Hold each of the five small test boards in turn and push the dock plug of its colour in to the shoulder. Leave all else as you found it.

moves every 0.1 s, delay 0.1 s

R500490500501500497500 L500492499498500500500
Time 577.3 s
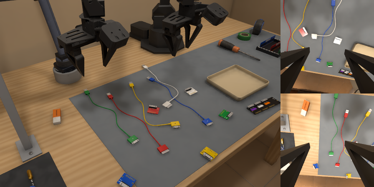C538 R470581382499600500572501569066 L529582409500600501572499569066

R499490503502499498500 L500495499498502500500
R497492508505497498500 L499498497499504500500
R493493517510493499500 L497501495500508500500
R489494527515490499500 L496505494501512500500
R487491535519488499500 L495507492502515500500
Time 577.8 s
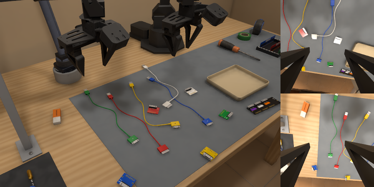C538 R470582384498600503570499571066 L529583409500600501574499567066

R486487540522487499500 L495507492502517500500
R485483542524487498500 L495507492503518500500
R485481542525487497473 L495507493503518500473
R485480541525488496500 L495508493503518500500
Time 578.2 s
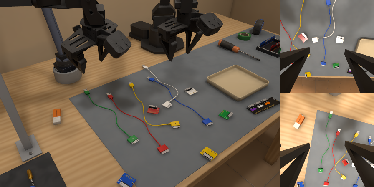C538 R467586393492598519562489578066 L528586408500600504583497555066

R485478540525489496500 L495509493502518500500
R485476540526491495500 L495509492502518500500
R486474539526492495500 L496509492502518500500
R487471538527493494500 L496509492503518500500
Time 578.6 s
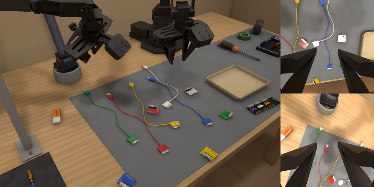C538 R463586405487590542552470580039 L527590407501600509593496537040

R488469537527494494500 L496509493503518500500
R490466535528496493500 L496509493503518500500
R492464534528497493500 L496509493502518500500
R494462532528499492500 L496509493502518500500
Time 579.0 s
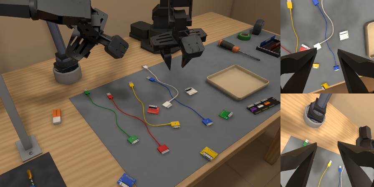C538 R459584417484574565545447572039 L526594405503599513599495516039

R496461530527501492500 L496509492503517500500
R498459527527504491500 L496508492503517499500
R500458524527506491500 L496508492503518499500
R502457520526507491500 L496508492502518500500
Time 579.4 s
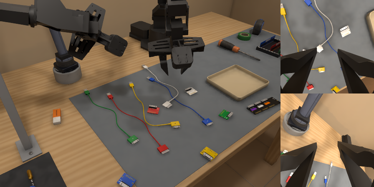C538 R458579427486554583542428554039 L525599403505599516600495497039

R505457517525509491500 L495509492502518500500
R507457514524511491500 L495509492502518500500
R510458510524513492500 L496509492502518500500
R513460505523515492500 L496509492502518500500
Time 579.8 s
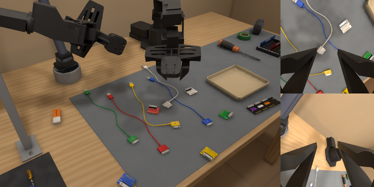C538 R460573432494535594542416534039 L524602402508598519598495480039

R516462501521517492500 L496509492502518500500
R518465496519519493500 L495509492502518500500
R519467492518520493500 L494510492502518500500
R519470488516521494500 L494510491502518500500
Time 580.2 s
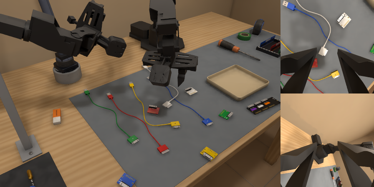C538 R466568434513511598541409505039 L523607401512597521591497458039

R520473485514522495500 L495511490501518500500
R521476481513523496500 L495511490501518500500
R521480478511524497500 L495511491501518500500
R518484476509523498500 L495511491501517500500
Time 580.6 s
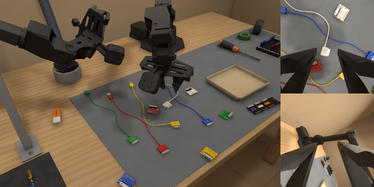C538 R474566430536498593537409483039 L522612399516596523581500442039

R515486476507521499500 L495510491501516500500
R510485479505516499500 L496509493501512500500
R506483484504512498500 L497509496501509500500
R502481489503508497500 L498506498
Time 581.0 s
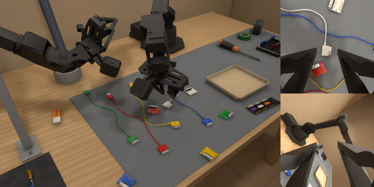C538 R480569423556493583534411470039 L521616398520595523570503429039

hold
L499500499499502500500
hold
hold
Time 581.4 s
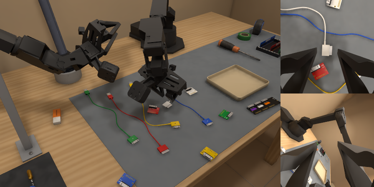C538 R482570421561493579533412466039 L520618398521595523567503426039

L500500499500500500500
L501502499500500501500
L501506500500499501500
L502509499499498502500
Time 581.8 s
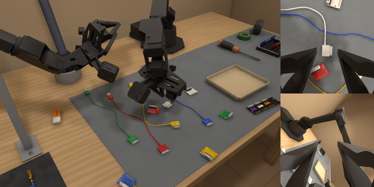C538 R482570421561493579533412466039 L520619398521595523567504426039

L502511499
L502512499499499500500
L502510499
L502507499
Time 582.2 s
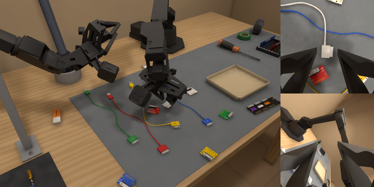C538 R482570421561493579533412466039 L521622398519595523568504427039

L502504499
hold
L501500499
hold
L501500499499500500461
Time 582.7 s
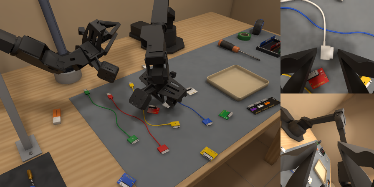C538 R482570421561493579533412466039 L521624398520595524568504427039

hold
hold
hold
hold
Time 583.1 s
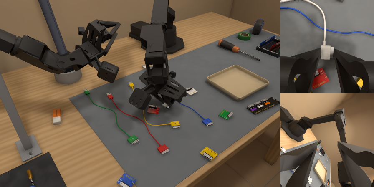C538 R482570421561493579533412466039 L521624398519595524568504426023

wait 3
R497476498502501496500 L501482497496499501500
R498476496502503496500 L501464496494497503500
R501477493502506497500 L502447496490494507500
R503478490502508498500 L504430497485491510500
R505480489503509499500 L505424498482488513500
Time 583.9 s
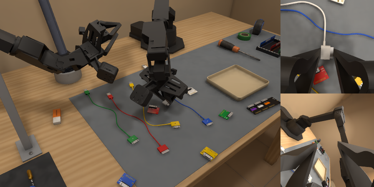C538 R483570420564493576533412465039 L521620398515596522570505428023

R506481489503510500500 L505427501480486514500
R507482489503510500500 L503433503480485515500
R509484490503510501500 L501438504480485516500
R512489492502509502500 L499442506480486516500
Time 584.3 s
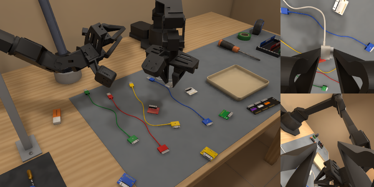C538 R486571416572495569532414460039 L522604399499600508578506438023

R516495495502509503500 L497445507480485516500
R519495499502508502500 L495448509480485515500
R521495502502507502500 L493450511480485515500
R520497505501505501500 L491453513481485515500
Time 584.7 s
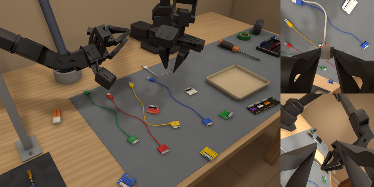C538 R490572414579498562532416456039 L520592402483598491586511450023

R518495507501504500500 L490455513481485515500
R514493507501502499500 L488458514481485515500
R510492506 L486460514481485515500
L484463516481485516500
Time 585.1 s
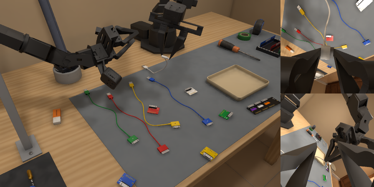C538 R495573416581500559533417455039 L517584405470591472591518461023

R504491503 L481466517481485516500
L479469519481485516500
L477472520482485515500
L475475521483487514500
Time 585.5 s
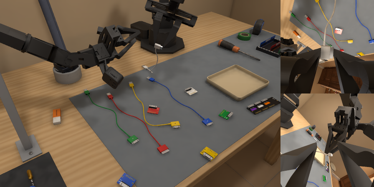C538 R496573416581500559533417455039 L511577410462580453592527472023

L476478520484488513500
L478481518486489511500
L482483515488491509500
L486485512491493507500
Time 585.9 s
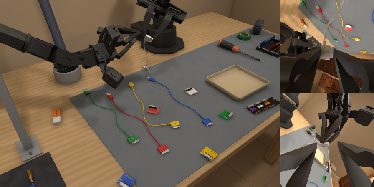C538 R496573416581500559533417455039 L504574416460568438591536480023

L491486509492496505500
L494488506
hold
hold
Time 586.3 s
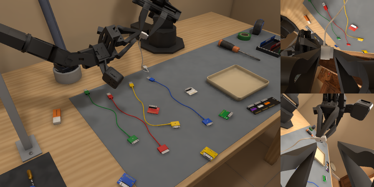C538 R496573416581500559532417455039 L502573418459563434590540483023

L499489502
hold
hold
hold
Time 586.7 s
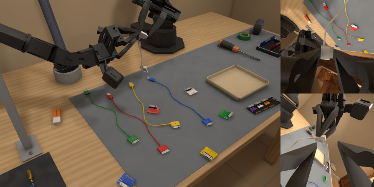C538 R496573416581500559532417455039 L502573418459562433590540483023

R501493504
R502495506502500498500
R503497510
R506498512503500497500
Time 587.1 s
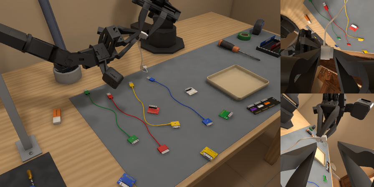C538 R496574417581500558533417454039 L502573418459562433590540483023

R509497514
R511496514502500498500
R512494513
R511492511
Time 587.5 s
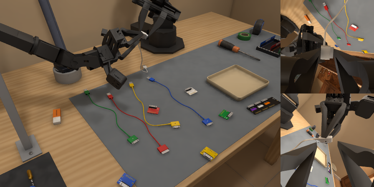C538 R498576420581499558532418453039 L502573418459562433590540483023

R509491509
hold
R504490505
hold
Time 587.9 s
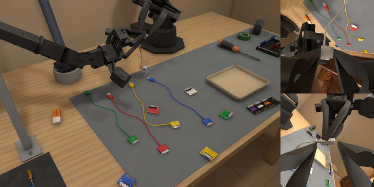C538 R501577422581499558533418453039 L502573418459562433590540483023

hold
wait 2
R501490503501499498461
hold
hold
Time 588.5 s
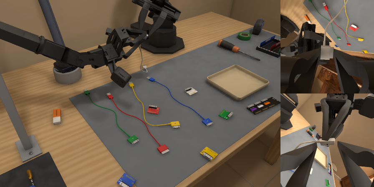C538 R501577422581499558533418453035 L502573418459562433590540483023

R501490503
hold
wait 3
L499490501497500500525
hold
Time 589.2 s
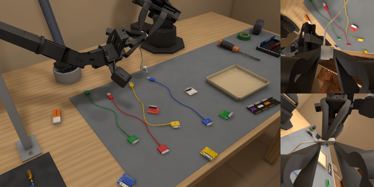C538 R501577422581499558533418453025 L502573419459563433590540483023

L499490502
L500489503
L504485508
L507481514
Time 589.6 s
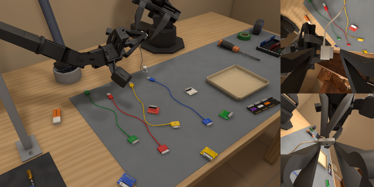C538 R501577422581499558533418453025 L502573419460563433590540483048

L510475517496500500500
L510471516
L507475512
L504480507
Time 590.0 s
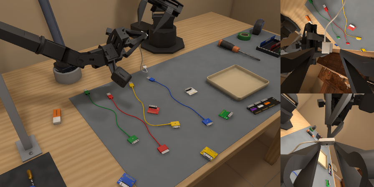C538 R501577422581499558533418453025 L504569423459562433590540482048

hold
hold
R499488507500497497500 L506490503499499499500
R497486513498494495500 L512496505503499499500
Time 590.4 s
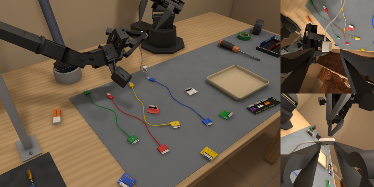C538 R501577422581499559533418453025 L505568424459563434590540482048

R492484520495489493500 L523505508510498499500
R488483526492484491500 L531512510516496499500
R484484528490481490500 L537519510521495499500
R482485528489480490500 L538523508523494499500
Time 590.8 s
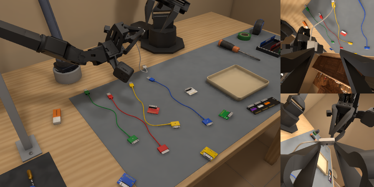C538 R498575428574500568534414463025 L511571427462571441591540489048

R481489525487480491500 L538524507523494498500
R481492522486481492500 L536525505523494498500
R481495519485481492500 L535525502524494498500
R481496516484482492500 L533526500524494499500
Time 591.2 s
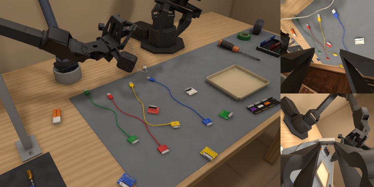C538 R492576436558507581535408483025 L522580430466585459592539505048

R482499512483483492500 L531527497524494499500
R483501509482484493500 L529528495524494499500
R485502506482485493500 L527529491524494498500
R487502502481486493500 L525529488524495498500
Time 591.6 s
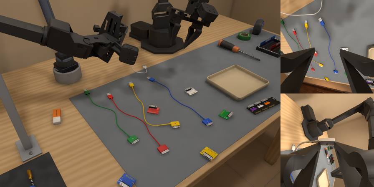C538 R486580440543521588531405507025 L531589430469593481591535521048

R489503498480487493500 L523529486524495498500
R491505494479488494500 L521529484524495498500
R494505490479490494500 L519530481524495498500
R497505486478491493500 L516531478524495498500
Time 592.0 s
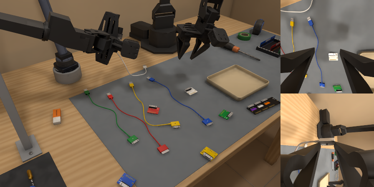C538 R481586439531540586526409533025 L538599427471596505590526535048

R499505482478492493500 L513532475524495499500
R502502478477493493500 L511531474523495499500
R504493475478495491500 L509529474521496499500
R507485472478497489500 L507526476518497498500
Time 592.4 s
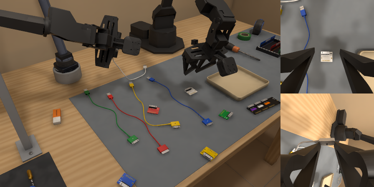C538 R480592434526559576519420556025 L542610420471591528588514546048

R510481469478498488500 L504521481513498498500
R512477467478499488500 L502515486509498499500
R514474468480500488500 L501508490
R514473471483501489500
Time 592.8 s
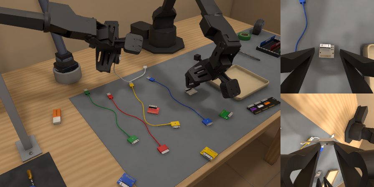C538 R482597426527574561514434574025 L543617415471587540586506550048

R513471478488501490500
R511470484492501491500
hold
R506469495
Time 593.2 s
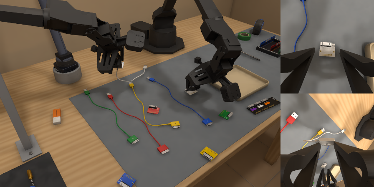C538 R485598418531583546511448585025 L544618414470586542586505551048

hold
hold
hold
L500500499
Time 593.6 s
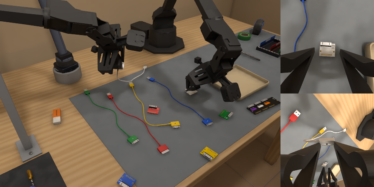C538 R485598417531584545511450586025 L544618414471586542586505551048

L500504501
L500509501
L500512502
L500512501
L500511501
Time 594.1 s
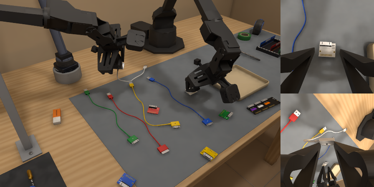C538 R485598417531584545511450586025 L544621414471586542586505551048

L501508500
L501506500
hold
L501501500500500500500
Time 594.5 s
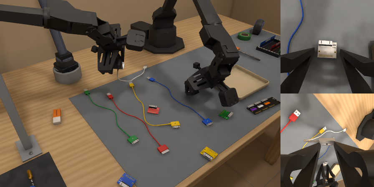C538 R485598417531584545511450586025 L543624415471586542586505551048

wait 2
L501501500500500500460
L501501500500500500460
L501501500500500500460
L501501500500500499462
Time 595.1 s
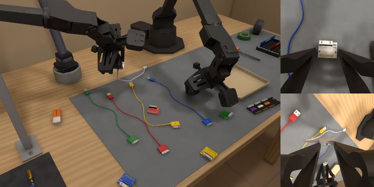C538 R485598417531584545511450586025 L543624415470586542586505551039

hold
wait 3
R504471500501500493500 L501482497498499499500
R504472500500499491500 L500464496496498498500
R504477500497497490500 L495447497495493499500
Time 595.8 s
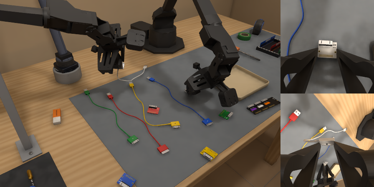C538 R485598416532584545510450586025 L543624415470586542586505551034

R503483501495495488500 L489435496494487499500
R503488501493494488500 L484435496494482499500
R504491501492494487500 L482445499495479500500
R506494500492495488500 L481456501496478500500
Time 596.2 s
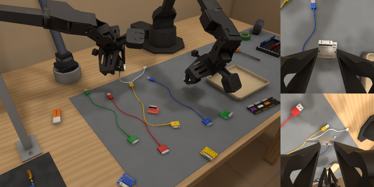C538 R486600416536584540503456590025 L540611415465586537578504562034

R507499500491495488500 L480464501496477500500
R507506500491494489500 L480469501495476500500
R507512501490494490500 L480473500495476500500
R507515501490494491500 L479477501495476500500
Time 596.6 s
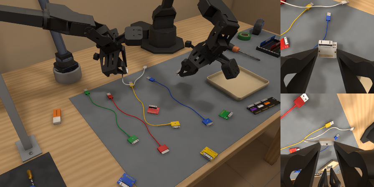C538 R488601416542584535495464593025 L534605416458585530563504578034

R507515500491494491500 L479480500496476500500
R507511500491494490500 L478484500496477500500
R508509501491494490500 L477487500496477500500
R509509502491494489500 L477489500496477500500
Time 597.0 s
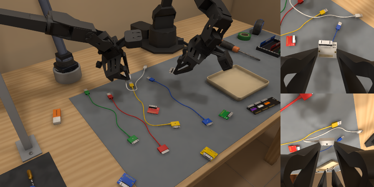C538 R490607415548583528486476596025 L528603416450585517537503593034

R509510502492494490500 L477491499496477500500
R510511502492494490500 L478495499496476500500
R511511503492494490500 L478499499496476500500
R515509505492495489500 L478504499496476500500
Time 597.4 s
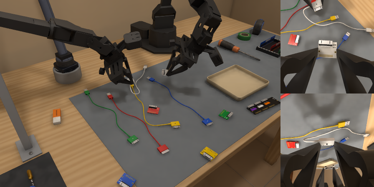C538 R493611415555580523478487597025 L521605417448585505512502599034

R518508507493495488500 L479509498496477500500
R520508507493495489500 L480521499498478500500
R522507508495495490500 L483531500499481500500
R522506506496496492500 L487533500499485500500
